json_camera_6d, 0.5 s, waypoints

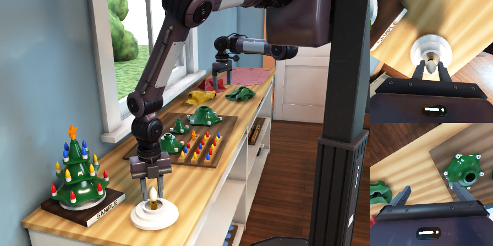R 191 -195 1809, 4 94 35, -64 30 -71, 110. L -93 208 1029, 4 93 36, 96 -13 23, 34. Base. Camera 626, -4 -94 -35
{"right": {"position": [0.191, -0.195, 1.809], "rotation": [0.766, 0.194, -0.613, -0.642, 0.297, -0.707], "gripper": 0.110}, "left": {"position": [-0.093, 0.208, 1.029], "rotation": [-0.263, -0.334, 0.905, 0.964, -0.132, 0.231], "gripper": 0.034}, "base": [0.000, 0.000, 0.000]}

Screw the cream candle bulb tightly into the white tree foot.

{"right": {"position": [0.192, -0.195, 1.809], "rotation": [0.766, 0.194, -0.613, -0.642, 0.296, -0.708], "gripper": 0.110}, "left": {"position": [-0.093, 0.208, 1.029], "rotation": [-0.978, -0.037, 0.205, 0.204, -0.357, 0.911], "gripper": 0.034}, "base": [0.000, 0.000, 0.000]}
